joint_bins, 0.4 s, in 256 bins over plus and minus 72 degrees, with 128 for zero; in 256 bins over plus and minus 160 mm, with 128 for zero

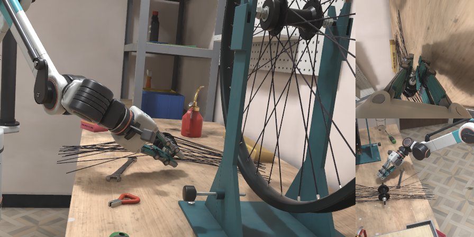R joints 9 49 128 59 80 -158, 819 89 46, 31 81 -51, -43 -36 -83, 14. Torso joints 18. Camera 1303 -673 275, -52 84 -15, 84 54 10

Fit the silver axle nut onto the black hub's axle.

127 128 130 128 127 128 0 128
